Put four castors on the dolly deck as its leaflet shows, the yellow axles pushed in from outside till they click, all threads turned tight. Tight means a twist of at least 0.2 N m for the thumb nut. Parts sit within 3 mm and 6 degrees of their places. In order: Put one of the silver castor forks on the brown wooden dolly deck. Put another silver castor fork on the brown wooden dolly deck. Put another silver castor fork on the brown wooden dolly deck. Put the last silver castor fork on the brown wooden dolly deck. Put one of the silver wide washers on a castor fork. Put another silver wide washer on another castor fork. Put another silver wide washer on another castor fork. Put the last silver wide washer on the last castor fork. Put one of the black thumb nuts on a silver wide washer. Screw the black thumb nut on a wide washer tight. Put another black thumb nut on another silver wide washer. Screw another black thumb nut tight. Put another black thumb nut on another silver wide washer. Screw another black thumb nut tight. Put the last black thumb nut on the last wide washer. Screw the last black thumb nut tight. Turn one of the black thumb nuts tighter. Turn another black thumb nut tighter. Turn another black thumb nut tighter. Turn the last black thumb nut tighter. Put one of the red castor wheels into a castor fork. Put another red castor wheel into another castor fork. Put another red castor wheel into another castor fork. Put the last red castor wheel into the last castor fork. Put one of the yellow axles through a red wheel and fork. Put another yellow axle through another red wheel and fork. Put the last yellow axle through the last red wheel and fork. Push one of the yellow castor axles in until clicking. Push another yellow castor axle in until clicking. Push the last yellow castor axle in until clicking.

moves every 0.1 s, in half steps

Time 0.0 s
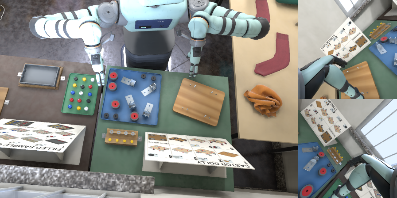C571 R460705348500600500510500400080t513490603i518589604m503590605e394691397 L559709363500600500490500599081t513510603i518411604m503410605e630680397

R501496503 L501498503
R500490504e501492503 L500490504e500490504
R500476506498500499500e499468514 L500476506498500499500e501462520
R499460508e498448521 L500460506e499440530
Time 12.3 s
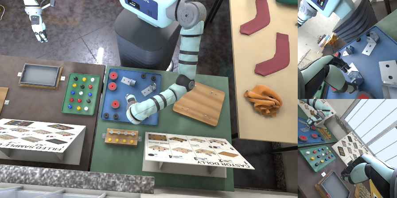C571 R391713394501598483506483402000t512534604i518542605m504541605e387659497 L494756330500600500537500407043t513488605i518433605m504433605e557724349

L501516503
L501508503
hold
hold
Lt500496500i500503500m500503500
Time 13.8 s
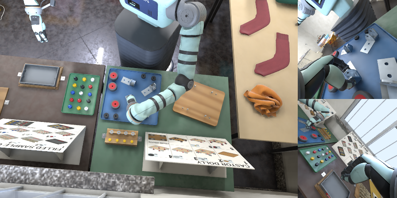C571 R391713395501598483506483402000t512534604i518542605m504541605e387659497 L493759330500600500537500407023t513478604i517443605m503442605e556726350

Li500510497
hold
L502494501
L504474501
L506450500500498500500
L520434504500496500500
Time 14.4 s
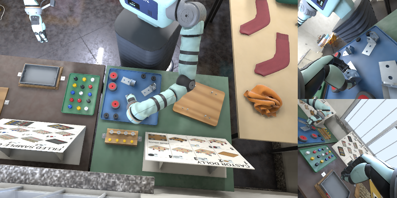C571 R391713394501598483506483402000t512534604i518542605m504541605e387659497 L494753330500600500538500407023t512478604i518443605m503442605e558723348

L538428506500492500500e544472481
L568448512500486500500
L596474514502480501500
L610490515502480501500
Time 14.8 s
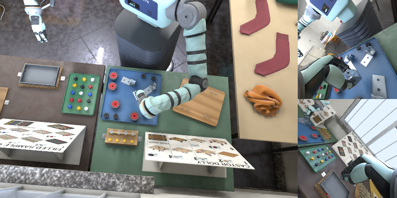C571 R391713394501598483506483402000t512534604i518542605m504541605e387659497 L508743332500600499547499412023t512478604i518443605m503442605e575719347

L612496516503480499500e601500544
L609498517503480499500e595498552
L609500517503480499500e593494558
L609500517503478499500e589490563
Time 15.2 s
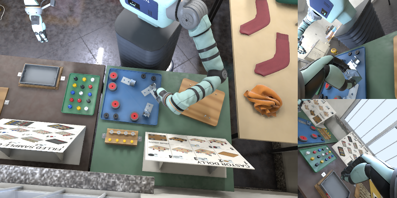C571 R391713394501598483506483402000t512534604i518542605m504541605e387659497 L532742335499600499560500420023t512478604i518443605m503442605e597719359

L609498517501478498500e581486568
L609498517501480498500t502484495e573482572
L611500518501480498500e566482573
L611500518501480498500e557482574
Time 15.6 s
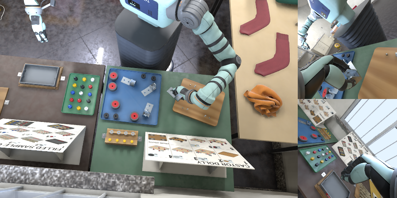C571 R391713394501598483506483402000t512534604i518542605m504541605e387659497 L556743338499600499573500431023t513478604i518443605m503442605e614716376

L609498517501480498500e549482573
L610498515501478498500e541480570
L611498518503478499500
L611498518501480498500e535466563
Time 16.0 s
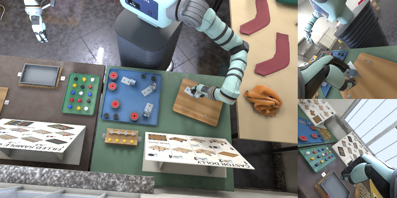C571 R391712394501598483506483402000t512534604i518542605m504541605e387659497 L580742342499600500583501444023t513478604i518443605m503442605e624712392

L609500517501480498500e529466557
L609500517501480498500e521474549
L607504516501480498500
L593516515501482496500e510484534
